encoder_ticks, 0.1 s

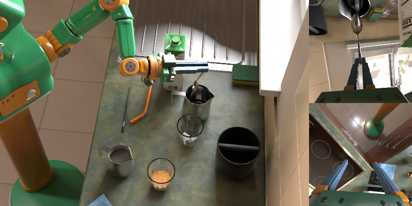R joints 151 44 -130 81 -52 104 -154, 347 -252 257, 0 0 -100, 0 100 0, 80. L joints -17 126 2 122 -145 86 -60, 400 480 254, 47 86 -21, -87 48 3, 8. Torso joints 825. Camera 1039 -220 1472, -43 35 -83, 63 78 0
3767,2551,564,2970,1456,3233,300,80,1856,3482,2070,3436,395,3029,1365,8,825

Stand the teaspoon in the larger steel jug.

3768,2552,564,2972,1456,3234,301,80,1823,3472,2059,3410,341,3026,1399,0,825
